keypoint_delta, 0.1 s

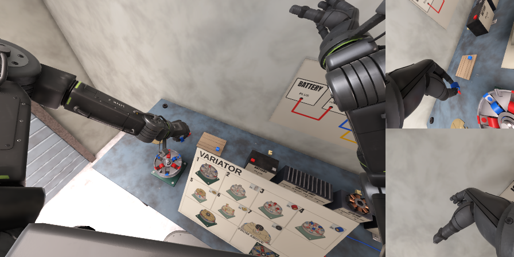R 239 87 385, -51 -17 84, 86 -4 52, 81, tips 13 -10 103, 18 89 104, 3 90 105, -11 90 102, -24 88 86. L -45 518 359, -3 97 23, -87 9 -49, 4, tips 13 -27 104, 13 -50 105, 5 -37 55, -8 -34 49, -18 -33 44. Base. Camera 674, 0 78 62, 100 0 0

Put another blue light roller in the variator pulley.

R499500500500500500501500500 L453516474482500476465503483t501489497i502510496m500500499r500499499l500500500 B500500500
